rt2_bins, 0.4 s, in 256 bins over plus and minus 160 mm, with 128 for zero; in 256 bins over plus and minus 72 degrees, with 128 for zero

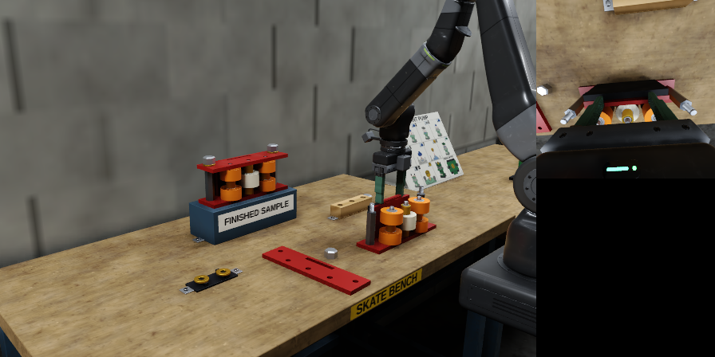R 466 -52 108, 1 0 -100, 0 -100 0, 80. Base. Camera -263 1031 504, 72 -64 -26, -67 -74 -1

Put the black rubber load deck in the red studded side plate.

0 125 128 127 128 128 128 93 128 128 128
